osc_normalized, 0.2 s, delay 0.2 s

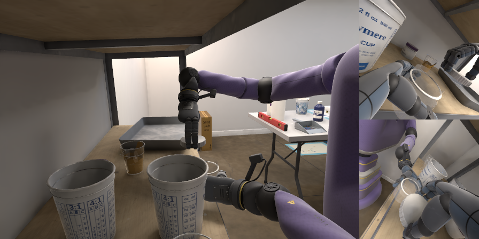R 439 -405 117, 0 -1 -100, 20 98 -1, 69, tips 17 -1 106, 26 84 107, 7 84 107. L 420 -315 42, 7 -97 -24, -100 -7 0, 80, tips 17 8 105, 26 -87 107, 7 -87 107. Camera 509 213 339, -5 -97 -25, -100 6 -4

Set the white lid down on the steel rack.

[0.027, -0.102, -0.189, -0.004, -0.002, -0.204, -0.32, 0.000, 0.000, 0.000, 0.000, 0.000, 0.000, 0.000, 0.000, 0.000, 0.000, 0.000, 0.000, 0.000, 0.000, 0.000, -0.58, 0.000, 0.000, 0.000, 0.000, 0.000, 0.000, 0.000, 0.000, 0.000]
